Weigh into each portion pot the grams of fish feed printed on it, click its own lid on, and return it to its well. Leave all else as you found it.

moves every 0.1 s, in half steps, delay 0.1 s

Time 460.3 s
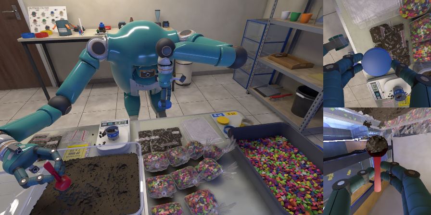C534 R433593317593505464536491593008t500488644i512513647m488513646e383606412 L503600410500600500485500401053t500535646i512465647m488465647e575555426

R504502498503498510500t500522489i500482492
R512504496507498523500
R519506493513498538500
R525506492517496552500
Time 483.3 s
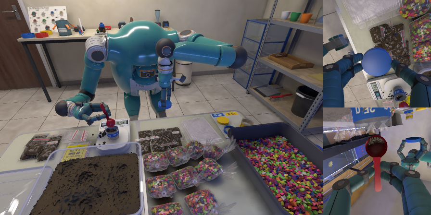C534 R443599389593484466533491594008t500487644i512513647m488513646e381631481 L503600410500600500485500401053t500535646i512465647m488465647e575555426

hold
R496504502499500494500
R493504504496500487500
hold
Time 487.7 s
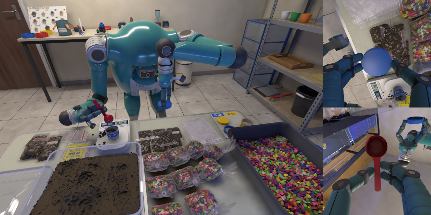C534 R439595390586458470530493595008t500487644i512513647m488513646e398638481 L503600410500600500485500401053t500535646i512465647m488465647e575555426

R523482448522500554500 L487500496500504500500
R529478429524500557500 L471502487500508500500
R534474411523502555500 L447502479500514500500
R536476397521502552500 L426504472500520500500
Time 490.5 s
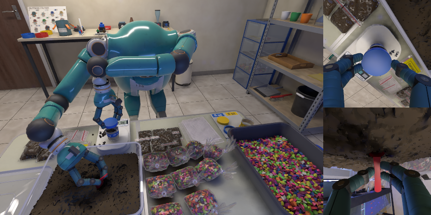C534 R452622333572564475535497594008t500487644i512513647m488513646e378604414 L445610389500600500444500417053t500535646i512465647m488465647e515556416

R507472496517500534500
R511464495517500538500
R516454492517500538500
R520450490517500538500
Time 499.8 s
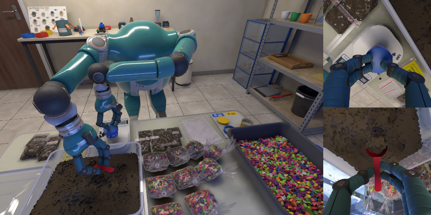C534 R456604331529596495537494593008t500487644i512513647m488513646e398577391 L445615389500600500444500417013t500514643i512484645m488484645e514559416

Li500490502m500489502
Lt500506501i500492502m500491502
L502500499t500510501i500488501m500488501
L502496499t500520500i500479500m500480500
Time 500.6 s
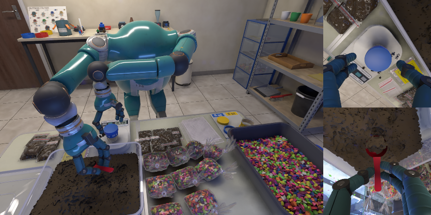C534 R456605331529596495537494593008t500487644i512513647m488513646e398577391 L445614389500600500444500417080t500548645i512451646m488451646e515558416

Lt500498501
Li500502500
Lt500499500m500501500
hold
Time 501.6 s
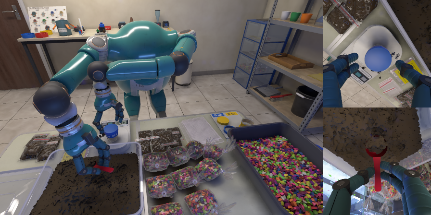C534 R456605331529596495537494593008t500487644i512513647m488513646e398577391 L445614389500600500444500417073t500546645i512455647m488456647e515558416

L500524500
L500520500
L500512500
L500506500
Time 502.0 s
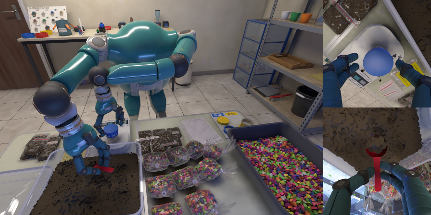C534 R456605331529596495537494593008t500487644i512513647m488513646e398577391 L445618389500600500444500417073t500546645i512455647m488456647e515560416

hold
hold
L497500499t500498500i500502500m500502500
L495500498t500489500i500511500m500510500
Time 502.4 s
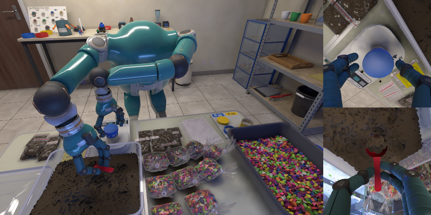C534 R456605331529596495537494593008t500487644i512513647m488513646e398577391 L445619389500600500444500417073t500546645i512455647m488456647e515561416

Lt500498500i500502500m500502500
Lt500493500i500505500m500505500
Lt500495500i500505500m500505500
Lt500495500i500505500
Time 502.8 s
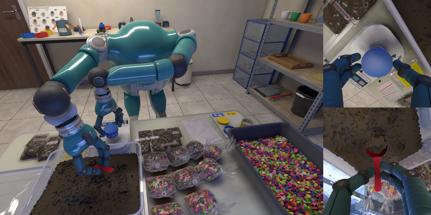C534 R456605331529596495537494593008t500487644i512513647m488513646e398577391 L445619388500600500444500417061t500539646i512461647m488461647e514561416

Lt500496500i500505500m500505500
Lt500496499i500502499m500502499
Lt500491498i500506499m500506499
Lt500486497i500509498m500510498
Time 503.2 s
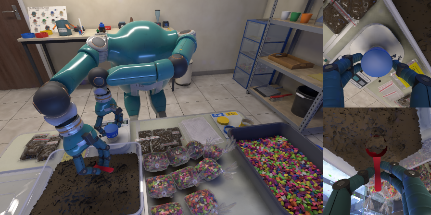C534 R456605331529596495537494593008t500487644i512513647m488513646e398577391 L445619388500600500444500417055t500536646i512464647m488464647e514561416

hold
Lt500486497i500511498m500512498
hold
hold
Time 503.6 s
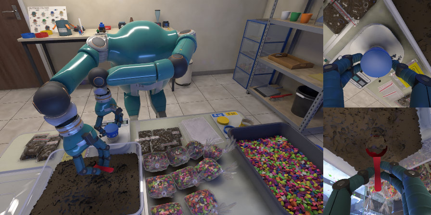C534 R456605331529596495537494593008t500487644i512513647m488513646e398577391 L445619388500600500444500417053t500535645i512464646m488464647e514561416

L500494500i500511499
L500486500
L500478500
L500474500
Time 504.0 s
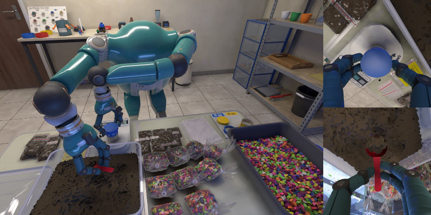C534 R456605331529596495537494593008t500487644i512513647m488513646e398577391 L445617388500600500444500417053t500535645i512465647m488464647e514560416

L500476500
L500482500
hold
hold
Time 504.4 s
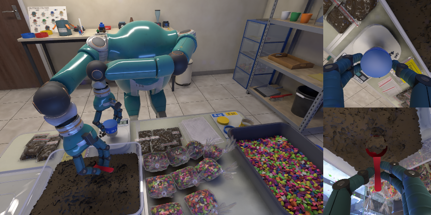C534 R456605331529596495537494593008t500487644i512513647m488513646e398577391 L444613388500600500444500417053t500535645i512465647m488464647e514557416

L500500500
hold
L500498500
L503490501
L510482502
L536474509
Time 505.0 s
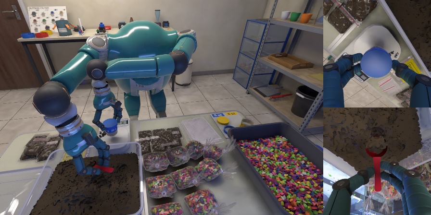C534 R456605331529596495537494593008t500487644i512513647m488513646e398577391 L445611388500600500444500417053t500535645i512465647m488464647e514557416

L565470514
L598476522
L622484529
L636490530
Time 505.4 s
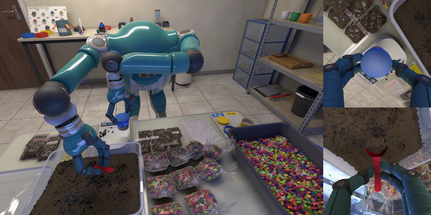C534 R456605331529596495537494593008t500487644i512513647m488513646e398577391 L461606392500600500444500417053t500535645i512465647m488465647e529555414

L636494530
L638498529
L637500528
L639500527
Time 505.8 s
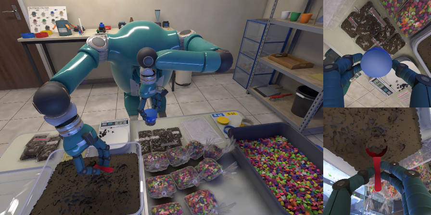C534 R456605331529596495537494593008t500487644i512513647m488513646e398577391 L490605398500600500444500417053t500535645i512465647m488465647e558556418

L639500527
L637500528
L637500528
L637500528
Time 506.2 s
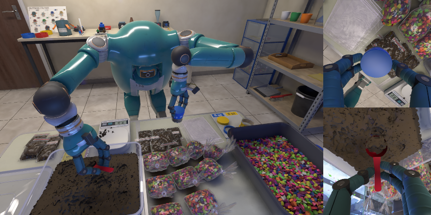C534 R456605331529596495537494593008t500487644i512513647m488513646e398577391 L520605404499600500444500417053t500535645i512465647m488465647e584556432

L638500525
L635502524
L632504523e557468610
L624510516499500498500
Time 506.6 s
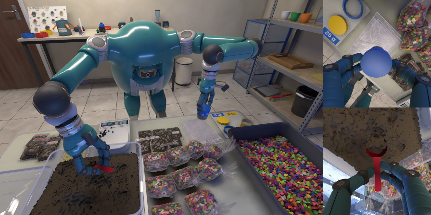C534 R456605331529596495537494593008t500487644i512513647m488513646e398577391 L549606409499600501444500417053t500535645i512465647m488465647e603554455

L614516505
L604526497
L591530490
L571536489
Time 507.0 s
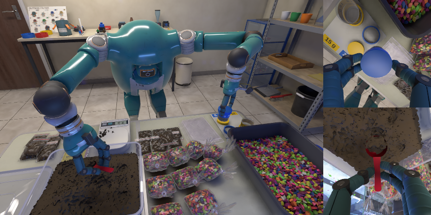C534 R456605331529596495537494593008t500487644i512513647m488513646e397577391 L573610409500600500444500417053t500535645i512465647m488465647e611549473

L550536493
L528530497
L511522499
L500512500
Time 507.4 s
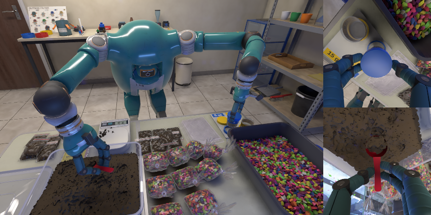C534 R456605331529596495537494593008t500487644i512513647m488513646e398577391 L582617408500600500444500417053t500535645i512465647m488465647e612550476

hold
hold
hold
hold
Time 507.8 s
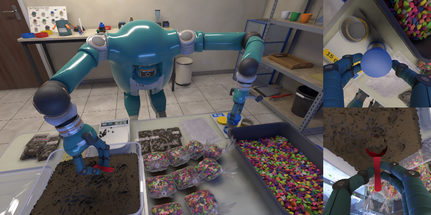C534 R456605331529596495537494593008t500487644i512513647m488513646e398577391 L582618408500600500444500417053t500535645i512465647m488465647e612551476

hold
hold
hold
L500504500
L500510500
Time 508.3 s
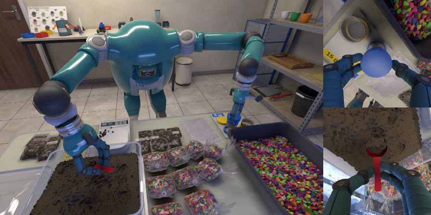C534 R456605331529596495537494593008t500487644i512513647m488513646e398577391 L582618408500600500444500417053t500535645i512465647m488465647e612551476

L500518500
L500522500
L500524500
L502522499
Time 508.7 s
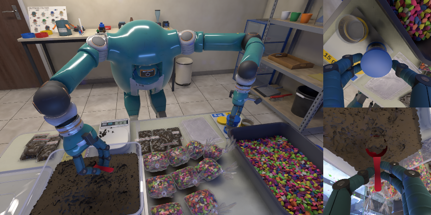C534 R456605331529596495537494593008t500487644i512513647m488513646e398577391 L582621408500600500444500417053t500535645i512465647m488465647e612552476

L500520500
L500518500
L500514500
L500508500
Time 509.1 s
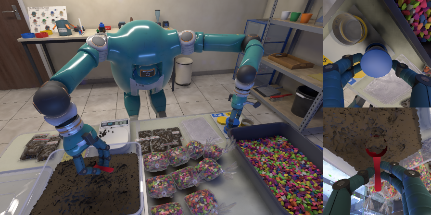C534 R456605331529596495537494593008t500487644i512513647m488513646e398577391 L582625408500600500444500417053t500535645i512465647m488465647e612554475

L500504500
hold
hold
hold
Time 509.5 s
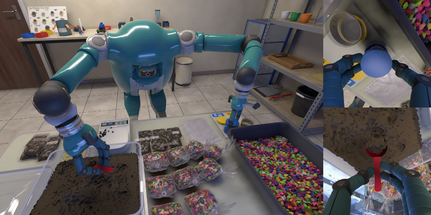C534 R456605331529596495537494593008t500487644i512513647m488513646e398577391 L582627408500600500444500417053t500535645i512465647m488464647e612554475

Lt500493499i500506499m500506499
Lt500499500i500501500m500501500
Lt500502500i500498500m500498500
Lt500502500i500497500m500497500
Lt500503500i500496500m500496500
Lt500508500i500492500m500492500
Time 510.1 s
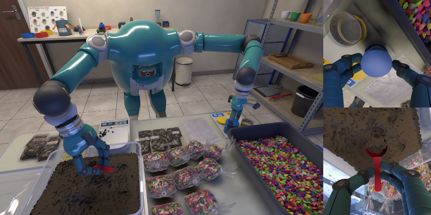C534 R456605331529596495537494593008t500487644i512513647m488513646e398577391 L582627408500600500444500417058t500538645i512462647m488462647e612554475

Lt500508500
Lm500495500
hold
hold
hold
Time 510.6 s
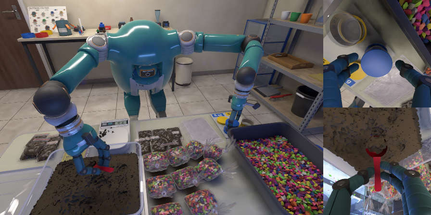C534 R456605331529596495537494593008t500487644i512513647m488513646e398577391 L582627408500600500444500417073t500546645i512455647m488455647e612554475

hold
L500496500
L500486500
L503472501
L507458501
L521454505
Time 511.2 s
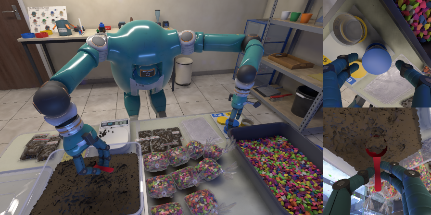C534 R456605331529596495537494593008t500487644i512513647m488513646e398577391 L582624408500600500444500417073t500546645i512455647m488455647e612553476

L542462508
L563472513
L574480514
L568486515
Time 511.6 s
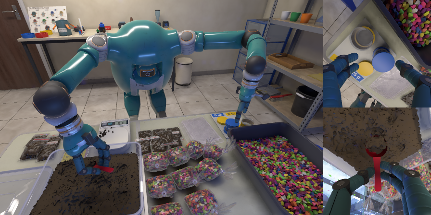C534 R456605331529596495537494593008t500487644i512513647m488513646e398577391 L591615410500600500444500417073t500546645i512455647m488455647e612548481

L548492512
L530496505
hold
L503500501
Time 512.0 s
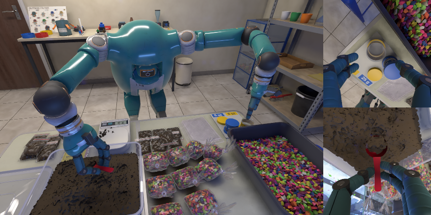C534 R456605331529596495537494593008t500487644i512513647m488513646e398577391 L602613412500600500444500417073t500546645i512455647m488455647e613546485

hold
hold
L500508500
L500518500
L500530500
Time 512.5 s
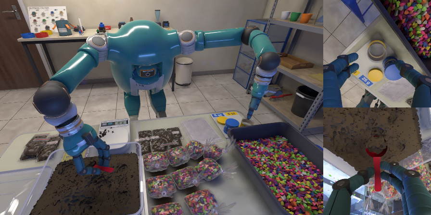C534 R456605331529596495537494593008t500487644i512513647m488513646e398577391 L602614412500600500444500417073t500546645i512455647m488455647e613546485

L499540498
L499546498
L499548498498500501500
L502540499e497506495
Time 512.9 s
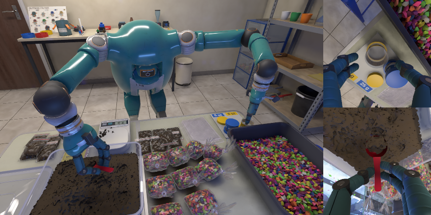C534 R456605331529596495537494593008t500487644i512513647m488513646e398577391 L602622412500600500444500417073t500546645i512455647m488455647e613548484

L500532500
L499520498
L500512500
hold
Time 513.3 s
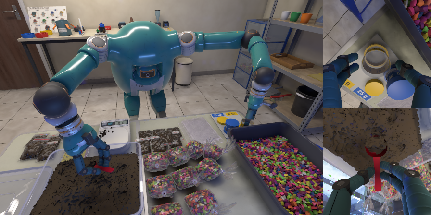C534 R456605331529596495537494593008t500487644i512513647m488513646e398577391 L602629411500600499444499417073t500546645i512455647m488455647e613550483

hold
hold
Lt500491500i500508500m500508500
Lt500488500i500512500m500512500
Lt500488500i500512500m500512500
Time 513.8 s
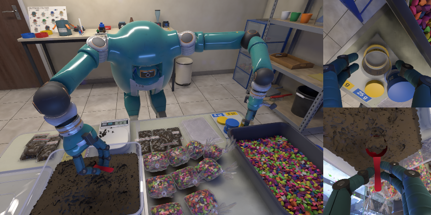C534 R456605331529596495537494593008t500487644i512513647m488513646e398577391 L602629411500600499444499417071t500544645i512456647m488456647e613550483

Lt500494500i500507500m500507500
Lt500496500
Lt500491499i500507499m500506499
Lt500486497i500510498m500510498
Li500510498m500510498
Lt500487497i500512498m500511498
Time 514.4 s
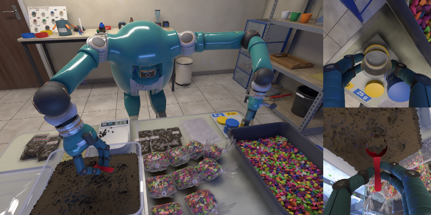C534 R456605331529596495537494593008t500487644i512513647m488513646e398577391 L602629412500600499444499417046t500531645i512468647m488468646e613550483

Lt500487497m500511498
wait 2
L500492500
L500482500
L498466501
L493450504
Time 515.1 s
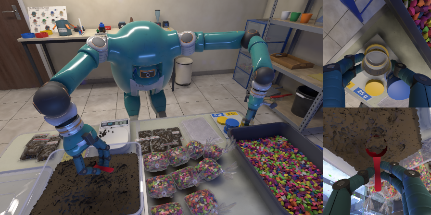C534 R456605331529596495537494593008t500487644i512513647m488513646e398577391 L602628412500600499444499417045t500531645i512468647m488469646e613550483

L482438504
L465438506
L434448506
L403462504
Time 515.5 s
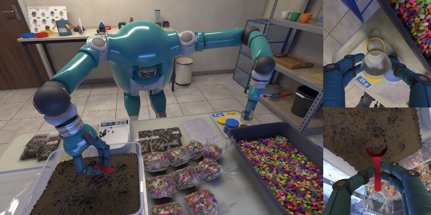C534 R456605331529596495537494593008t500487644i512513647m488513646e398577391 L598616412500600499444499417045t500531645i512468647m488469646e613546485

L382476496
L370486491e493522441
L364492488e483526417
L364496483e474528403
